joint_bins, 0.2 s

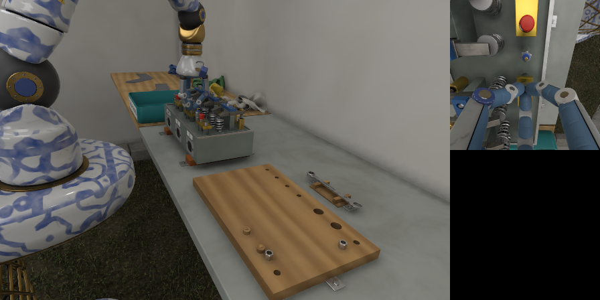R joints -14 23 19 106 -9 51 -113, 440 218 125, 0 1 -100, -87 49 0, 3, tips 0 -10 146, 8 5 145, -8 5 146. Torso joints 514. Base. Camera 163 -577 354, 41 82 -41, 90 -43 4

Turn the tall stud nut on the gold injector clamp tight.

115 127 112 128 136 127 206 0 128 128 128 129 128 129 128 128 128 128 128 128 128
